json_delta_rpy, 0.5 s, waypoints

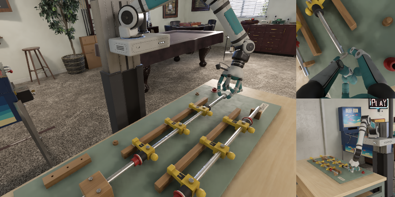R 566 192 54, -1 -51 -86, 0 86 -51, 39, tips 0 28 100, 21 -7 152, 16 22 109, -16 22 108, -21 -7 152. Base. Camera 865 -600 452, -67 58 -47, 67 74 -6

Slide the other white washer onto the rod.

{"arm": {"position": {"x": 0.0, "y": -10.2, "z": 4.2}, "rotation": {"roll": 14.8, "pitch": -0.1, "yaw": -0.1}, "thumb": {"thumb_x": 0.0, "thumb_y": 0.1, "thumb_z": -0.1}, "index": {"index_x": -8.7, "index_y": 1.0, "index_z": -3.1}, "middle": {"middle_x": -0.1, "middle_y": 0.2, "middle_z": 0.4}, "ring": {"ring_x": 0.0, "ring_y": 0.1, "ring_z": 0.0}, "little": {"little_x": 8.5, "little_y": 0.7, "little_z": -3.1}}, "base": {"forward": 0.0, "left": 0.1, "turn_left": 0.0}}
